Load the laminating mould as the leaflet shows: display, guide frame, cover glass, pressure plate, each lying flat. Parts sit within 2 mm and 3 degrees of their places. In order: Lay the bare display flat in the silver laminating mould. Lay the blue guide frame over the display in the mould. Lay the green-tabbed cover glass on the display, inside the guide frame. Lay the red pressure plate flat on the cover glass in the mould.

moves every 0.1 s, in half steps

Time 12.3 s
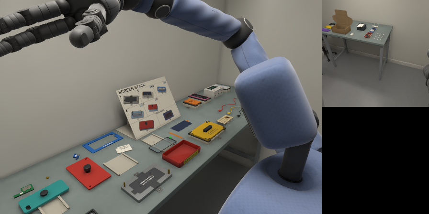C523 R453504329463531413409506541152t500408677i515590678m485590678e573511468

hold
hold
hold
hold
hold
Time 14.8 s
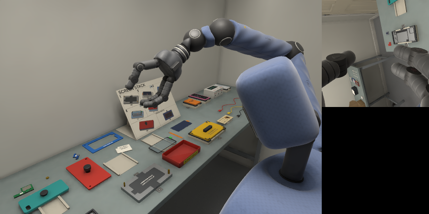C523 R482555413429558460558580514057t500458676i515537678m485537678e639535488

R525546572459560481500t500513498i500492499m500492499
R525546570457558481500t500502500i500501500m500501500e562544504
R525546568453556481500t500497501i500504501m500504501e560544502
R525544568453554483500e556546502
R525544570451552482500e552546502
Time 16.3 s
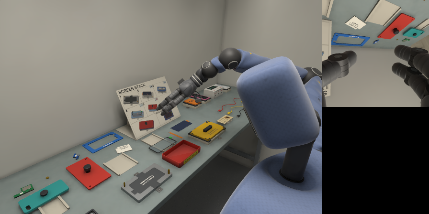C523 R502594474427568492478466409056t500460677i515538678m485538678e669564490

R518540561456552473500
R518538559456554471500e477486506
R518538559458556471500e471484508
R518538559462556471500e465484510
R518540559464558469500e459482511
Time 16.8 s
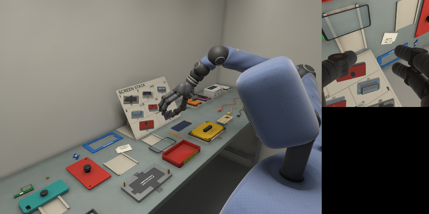C523 R508607492444583495428449453056t500460677i515538678m485538678e662561493

R518540561468562470500e453480511
R516538561470562470500e454460503
R516538561474564468500e451432490
R518538563480564467500e445408480
R519544572482564465500e429404477
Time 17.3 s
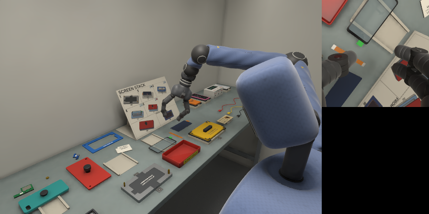C523 R514619510469595498406470517056t500460677i515538678m485538678e649547492

R522546580486564465500e415412478
R526552592492560465500e406442491
R527552598496554468500e402456495
R529546596500542476500e416474500
R528534590503528482500e437498508
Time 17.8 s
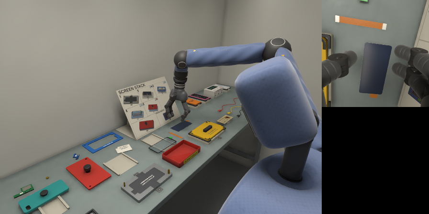C523 R522633536495600499422497562056t500460677i515538678m485538678e626531489

R527522576503514490500e457510511
R523516566502506494500
R515510547504502496500
R508512531
R503508514
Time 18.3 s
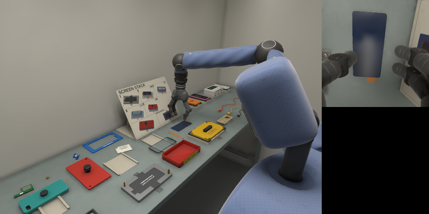C523 R527638550500600500425500566056t500460677i515538678m485538678e619534491

hold
hold
hold
hold
hold
R498494494
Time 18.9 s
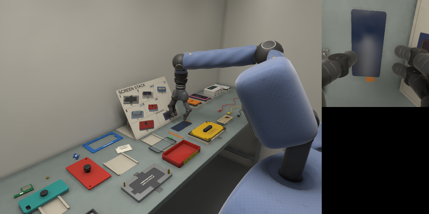C523 R527638551500600501425499566056t500460677i515538678m485538678e619534491

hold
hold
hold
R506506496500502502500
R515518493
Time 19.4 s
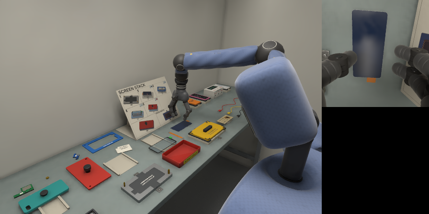C523 R528639550499600501425499567056t500460677i515538678m485538678e620534491

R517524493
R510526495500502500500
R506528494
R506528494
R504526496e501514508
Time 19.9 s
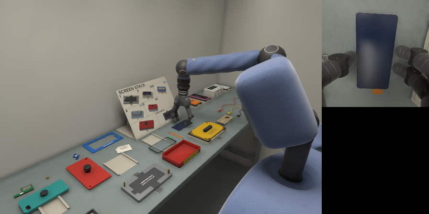C523 R531648549499600500426499567056t500460677i515538678m485538678e624539493

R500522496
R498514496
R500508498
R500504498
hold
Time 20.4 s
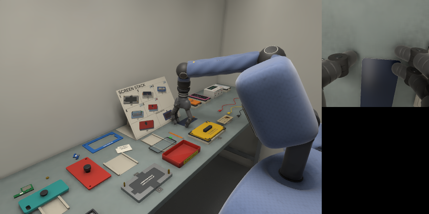C523 R531651549499600501426498567056t500460677i515538678m485538678e625540494

hold
R502480498
R504456502m500501501
R515438519e493476487
R527440538500502500500
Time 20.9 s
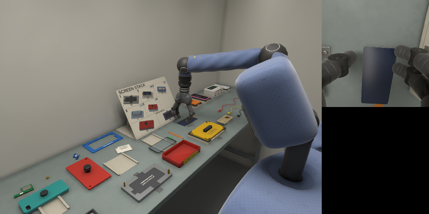C523 R533642553499600501426499567056t500460677i515538678m485539678e625537492

R542466561
R549498574500502500500
R536534555500504498500e493526516
R518552525e495530516
R506548506e499530516
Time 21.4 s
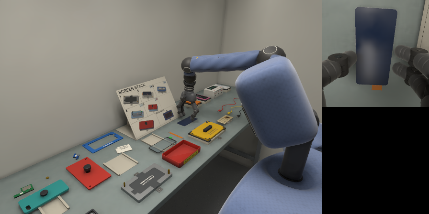C523 R542648566499600500428500569056t500460677i515538678m485539678e625540494

R502536500e501524512
R500516498
R500504496
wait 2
Rt500508500i500492500m500491500
Rt500512500i500488500m500487500
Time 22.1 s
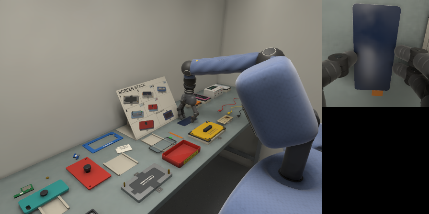C523 R542651566499600500428499569054t500461677i515537678m485538679e625542495

hold
Rt500502499i500499499m500499499
Rt500504498i500498498m500498498
Rt500506498i500496498m500496498
hold
R500498496
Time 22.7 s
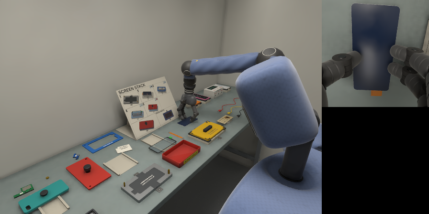C523 R542651566500600500428500569043t500466676i515532678m485531678e625542495

R498486496
R498472494
R495450486
R490434473500498502500
R478436444500490500500e501468482
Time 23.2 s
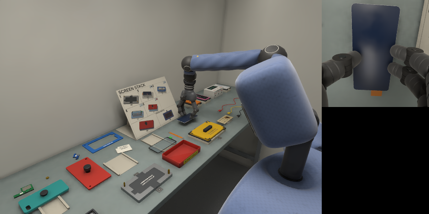C523 R541642564499600500427499569042t500466676i515532678m485531678e626538493

R468452418500480500500e503466480
R459472399500462500500e505472482
R458490393500446500500e505480486
R459498397500436500500e499484490
R463498403498432500500e495482490
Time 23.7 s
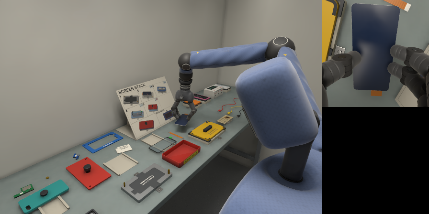C523 R531636538499600501406498534042t500466676i515532678m485531678e629529487

R464498407498430500500e489482491
R464498409498428500500e487482491
R464498409498428500500e485482489
R464498409498430500500e481482489
R464496409500430500500e479480488
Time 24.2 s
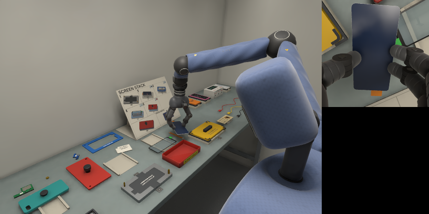C523 R521636513499600500405499468042t500466676i515532678m485531678e625523483

R464496409500430500500e477480490
R464498409498430500500e473480490
R464498409498430500500e471480488
R464496409498430500500e469480486
R464496409498430500500e467480486
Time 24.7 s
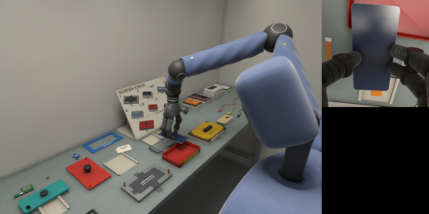C523 R512636488500600499447500415042t500466676i515532678m485531678e617515478

R464498411500430500500e465482485
R464498409500430502500e463480483
R466498409498432500500e459480483
R464496409498430500500e457480481
R464498409498430500500e455480479
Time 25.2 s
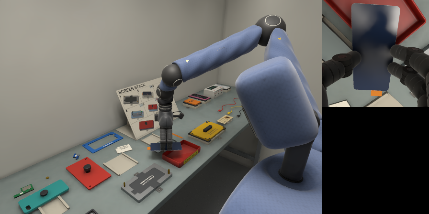C523 R502636464501600500511500401042t500466676i515532678m485531678e605508472

R464496409498430500500e453480479
R463496405500432502500e450482476
R461498399500436502500e444482474
R461498399498448500500e442486474
R463500405498462500500e442490476
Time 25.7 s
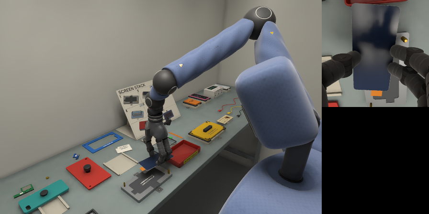C523 R492636438501600500567499425042t500466676i515532678m485531678e589501463

R468508418498478500500e447498482
R475514434498490502500e457504491
R483520457498496502500e466512504
R492522477
R497514490
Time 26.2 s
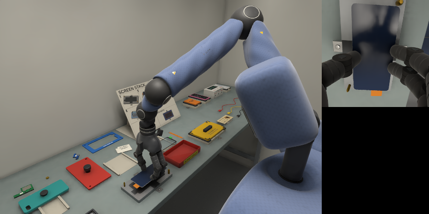C523 R486640422501600500575499434042t500466676i515532678m485531678e576502460

R498502494
hold
hold
R494510502500500498500
R490522505502502496500
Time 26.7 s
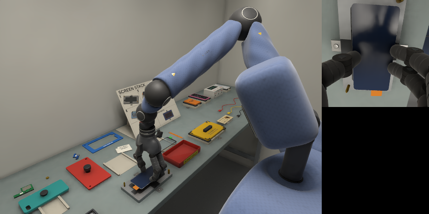C523 R485642422501600500575499434042t500466676i515532678m485531678e575502460

R492526503502502496500
R496520502
R498510498
R498506496
hold
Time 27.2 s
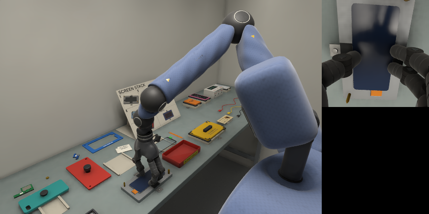C523 R484647423503600500574498433042t500466676i515532678m485531678e570505461

R498502496
R498500496
R498500496
hold
hold
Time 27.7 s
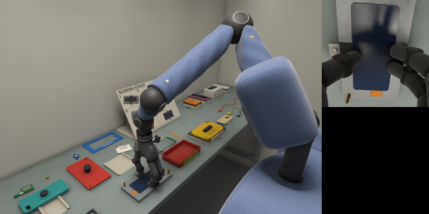C523 R484648423503600500574498433042t500466676i515532678m485531678e569505461

R500500498500500502500
hold
R500498498500500500500
hold
Ri500496499m500497499
Rt500496501i500506501m500506501
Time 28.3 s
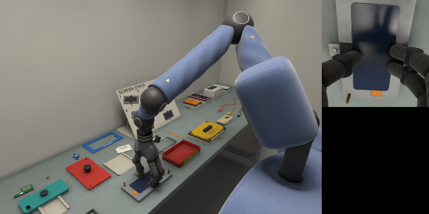C523 R484648423502600500574498433042t500466676i515532678m485531678e570506462

Rt500476502i500525502m500525502
Rt500465501i500538501m500532502
R500498496t500466499i500534500m500533501
R498482500t500481498i500523498m500533497
R494460506500500502500i500508498m500516497e525484490
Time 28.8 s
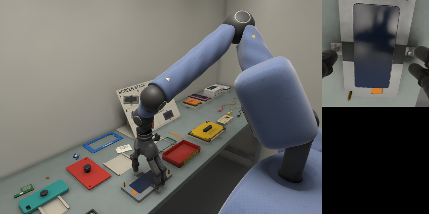C523 R483645423502600500574498433120t500428677i515571679m485571679e571505461

R482444521497500512500i500502499m500505498e556488506
R473440538492500524500i500499500m500498500e584502530
R469452548487500537500e607518550
R466468550485500545500e619544569
R465474548484500549500m500499500e622572583
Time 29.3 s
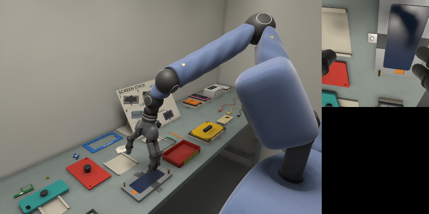C523 R475633435473596490573513433122t500427677i515571678m485572678e594507470

R462478549484500553500e622592589
R462480549484502555500e620606587
R460480553484502559500e614622582
R454482561485502563500e607640580
R447486572488502555500e576632566
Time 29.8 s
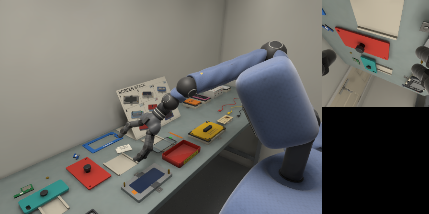C523 R462627451429567479558538428121t500427677i515571678m485571678e623535491

R436492584495504536500e525592544
R426494587503504512500e472540522
R420498585509502491500e426486501
R426502579512502473500e397458487
R441506562513502457500e377460481
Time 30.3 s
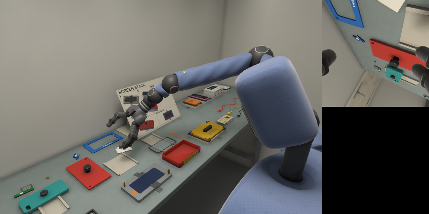C523 R443628474432571483559539430121t500427677i515571678m485571678e612540495

R450510549514504449500e361468476
R457510541514504451500e354474470
R461512535513502453500e354482466
R464512532513502455500e351490459
R464514530513502459500e349492449
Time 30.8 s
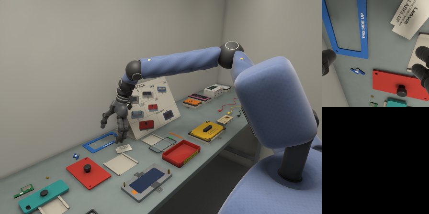C523 R433632486468595492571518432121t500427677i515571678m485571678e575534487

R466514526511500463500
R470512524508500467500
R470512526508502469500
R468514530508502472500
R461516537508500476500
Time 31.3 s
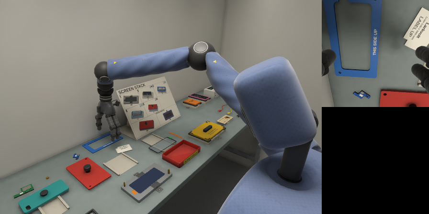C523 R425636496496600497574501432121t500427677i515571678m485571678e540532469

R466520534505500484500
R476522520505500492500
R489518509
R496506502
hold
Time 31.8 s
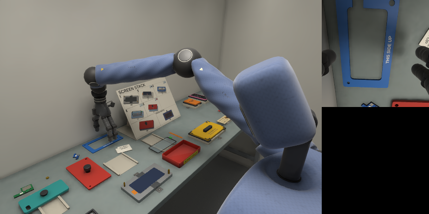C523 R421640500501600499574499433121t500427677i515571678m485571678e525538461

hold
hold
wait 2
R502500496
hold
R500498498
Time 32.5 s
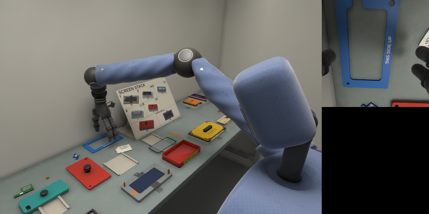C523 R421640500501600500574499433121t500427677i515571678m485571678e526538461

hold
hold
R498508496
R494518496
R494526496
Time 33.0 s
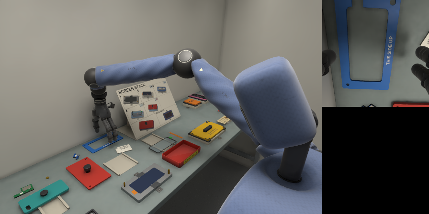C523 R420643500501600499574499433121t500427677i515571678m485571678e525539461

R496528498500498500500
R498526498
R498524496
R498518496
R500512496
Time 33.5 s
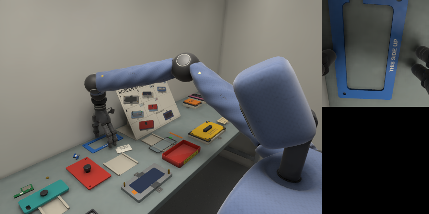C523 R420650500501600499574499433121t500427677i515571678m485571678e524543463

R500504498
hold
hold
Rt500504500i500496500m500495500
Rt500512500i500489500m500487500
Ri500489500m500487500
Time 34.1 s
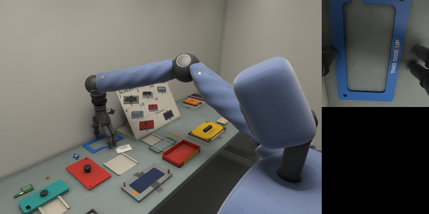C523 R420651500501600500574499433113t500431676i515567678m485566678e524543464

Rt500509500i500488500m500487500
R500498496t500505500i500488500m500487500
Rt500491500i500488500m500487500
Rt500491500i500488500m500488500
Ri500488500m500500501
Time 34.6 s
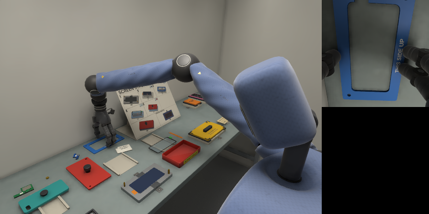C523 R420651500501600499574499433093t500432677i515549678m485547678e524543464

Rt500503500i500499500m500500501
Rt500516500i500496499m500494499
Rt500525500i500491499m500486498
Rt500528498i500485497m500482497
Ri500486498
